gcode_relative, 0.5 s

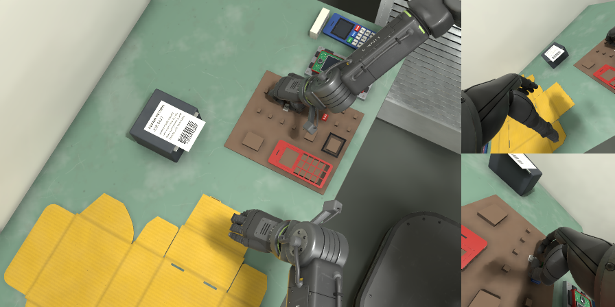R 595 -128 815, 2 0 -100, 100 -7 2, 5, tips 15 27 91, 15 52 91, 5 36 63, -8 34 55, -18 33 50. L 484 176 1011, 0 0 -100, -100 0 0, 81, tips 13 10 103, 18 -89 104, 3 -90 105, -11 -90 102, -24 -88 86. Camera 378 309 2010, 22 -22 -95, -88 -47 -9

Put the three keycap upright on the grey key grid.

T1 G91 G1 X-0.3 Y0.7 Z-8.5 A0.0 B0.0 C0.0 S4.5
T2 G91 G1 X0.0 Y-0.1 Z0.0
